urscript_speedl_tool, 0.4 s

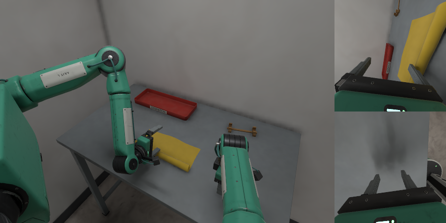R 180 674 415, 0 100 1, -54 1 -84, 62. L -67 639 620, 52 26 81, -14 97 -22, 110. Base. Camera 1627, -3 62 79, 100 4 0

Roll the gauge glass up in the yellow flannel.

speedl(in_tool([0.000, 0.000, 0.000, 0.00, 0.00, 0.00]), a=5) # right
rq_move(111) # right
speedl(in_tool([0.000, 0.029, 0.009, 0.01, 0.02, -0.01]), a=5) # left
rq_move(1) # left
set_base([0.000, 0.000, 0.000])
